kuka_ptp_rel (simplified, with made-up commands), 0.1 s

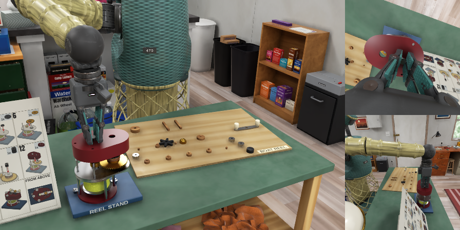R joints 110 21 62 64 -64 -81 12, 948 -125 201, 0 0 -100, 41 -91 0, 14. Torso joints 551. Camera 1755 49 631, -91 3 -42, 3 100 2

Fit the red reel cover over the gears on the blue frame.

PTP_REL {A1 -0.05, A2 0.04, A3 -0.10, A4 0.18, A5 -0.03, A6 0.20, A7 0.09}
GRIP(0.0)
